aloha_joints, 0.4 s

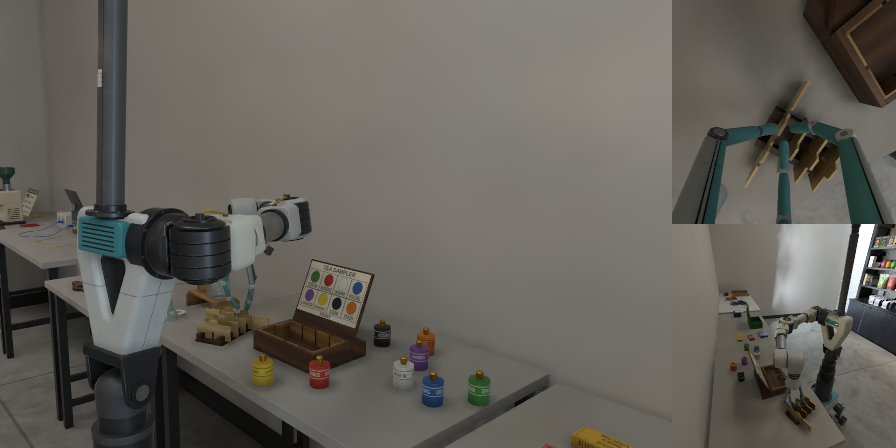R joints 95 -10 -97 48 -84 85 47, 581 213 80, 0 0 -100, -98 -18 0, 21, tips 0 -17 200, 15 8 200, -14 8 200. Torso joints 308. Base. Camera -657 -987 610, 81 56 -16, 57 -82 1
[1.662, -0.175, -1.700, 0.834, -1.472, 1.485, 0.819, 0.12, 0.000, -0.017, 0.200, 0.015, 0.008, 0.200, -0.014, 0.008, 0.200, 0.308, 0.000, 0.000, 0.000]

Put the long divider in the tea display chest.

[1.633, -0.181, -1.715, 0.818, -1.486, 1.458, 0.811, 0.05, 0.000, -0.010, 0.200, 0.008, 0.005, 0.200, -0.009, 0.005, 0.200, 0.308, 0.000, 0.000, 0.000]
